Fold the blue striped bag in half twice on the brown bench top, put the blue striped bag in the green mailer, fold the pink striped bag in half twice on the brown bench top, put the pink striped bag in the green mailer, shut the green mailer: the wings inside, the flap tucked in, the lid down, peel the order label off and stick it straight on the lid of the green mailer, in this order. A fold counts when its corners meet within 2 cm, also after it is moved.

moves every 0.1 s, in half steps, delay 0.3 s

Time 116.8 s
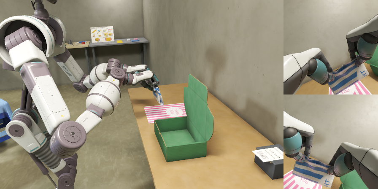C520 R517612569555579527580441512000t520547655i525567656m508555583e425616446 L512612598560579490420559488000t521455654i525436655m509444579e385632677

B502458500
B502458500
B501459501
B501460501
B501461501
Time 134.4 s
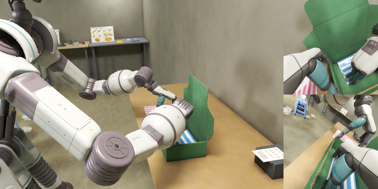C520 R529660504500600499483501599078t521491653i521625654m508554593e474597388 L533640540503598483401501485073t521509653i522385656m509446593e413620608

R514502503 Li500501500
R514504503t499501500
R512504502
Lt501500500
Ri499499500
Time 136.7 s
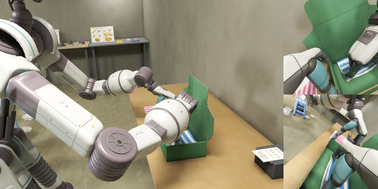C520 R533653505501600499483501599077t521491653i522623655m508554593e476594390 L533640540504598483401501485074t521509653i522385656m509446593e413620608

hold
R500500500 Li500503500
R500488500500502500500 L499504498i500502500
R500472500500504500500 L499496498
R502446499503506501500e507476484 L499482498i500502500
R499428498503512501500 L498468501
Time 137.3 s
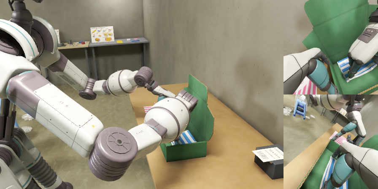C520 R533652505500600499483501599078t521491653i522624654m508554593e477594389 L533640540504598483401501485073t521509653i522386657m509446593e413620608

R497424493503526501500 L496464500t500501500i500492499
R490442491503540501500 L491470499i500489499
R490460487503554501500 L486478497i500490498
R490470487500560500500 L486482497i500495499
R489474485500564500500 L486488497
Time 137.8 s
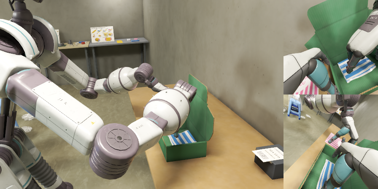C520 R532637504500600501497499600078t521491653i522624654m508554593e476588382 L532634540502598483401500485073t521508653i522383656m509446593e415618609

R490476487502564499500 L486488497
R488478487504564500500 L482488499499500498500
R488484486506564500500 L480488498501500497500
R488490486508562499500 L477490497504500494500e485496515
R486496486512562497500 L474490495505500491500
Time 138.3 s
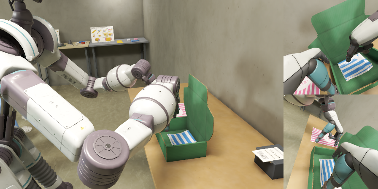C520 R530629501501600501543499590078t521491653i522624654m508554593e472588375 L529630539502599483401500485077t521509653i522377655m509446593e415618610

R486500486514562498500 L472494496504500490500
R485498489514562498500 L472494496504500490500
R487498490512558497500 L475494497504502490500
R487500490509550496500 L478494498503502492500
R491502493507538497500e485530517 L483496501502500495500
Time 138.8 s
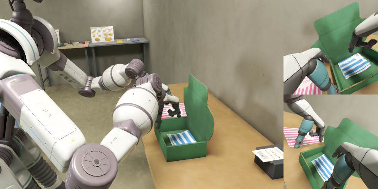C520 R528627498504599509584491554078t521491653i522624654m508554593e463597372 L523627538509599486401506485077t521509653i522377655m509446593e410618612

R492502497506526498500 L488496498500500496500
R498502496502514499500 L495500498501500497500
hold
R500502500
hold
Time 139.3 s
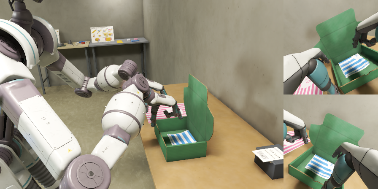C520 R525625496512598516598486517078t521491653i522624654m508554593e458606376 L518626538515598488402513486077t521509653i522377655m509446593e405618614

hold
hold
hold
R498502501
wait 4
B500502500
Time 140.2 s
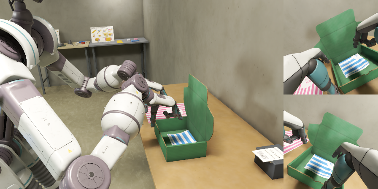C520 R525626496512598516598486515078t521491653i522624654m508554593e458606377 L518626538516598488402514486077t521509653i522377655m509446593e405618614

B500505500
B500509500
B499513500
B499516500
B499519500
B499521500
B499524500
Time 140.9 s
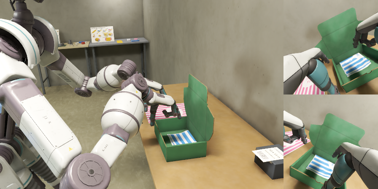C520 R524626500512598516598486515078t521491653i522624654m508554593e457606381 L517626543516598488402514486077t521509653i522377655m509446593e404618619

B499527500
R499500503 B499529501
B499531501
B499534500
B499536500
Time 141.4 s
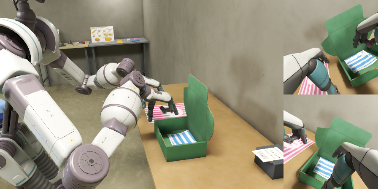C520 R522626513512598516598486515078t521491653i522624654m508554593e455606394 L515626555516598488402514486077t521509653i522377655m509446593e402618631

B499538500
B498539501
B498540500
B498541500
B499542500
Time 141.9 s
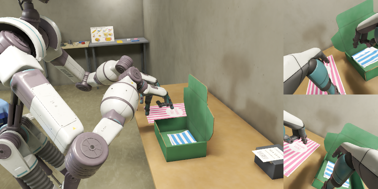C520 R519626529512598516598486515078t521491653i522624654m508554593e453607408 L512626571516598488402514486077t521509653i522377655m509446593e399618645

B498542501
B498542501
B498543500
B499543500
B499542500
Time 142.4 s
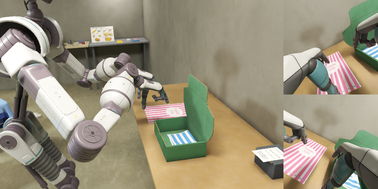C520 R515626550512598516598486515078t521491653i522624654m508554593e449607428 L508626592516598488402514485077t521509653i522377655m509446593e395618666

B499541501
B498540500
B498539500
B498537500
B499536501
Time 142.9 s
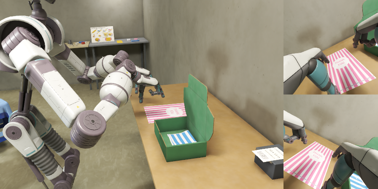C520 R511626573512598516598486515078t521491653i522624654m508554593e445607454 L504626615516598488402514485077t521509653i522377655m509446593e390618691

B499534501
B499532500
B499529500
B499526500
B499524500
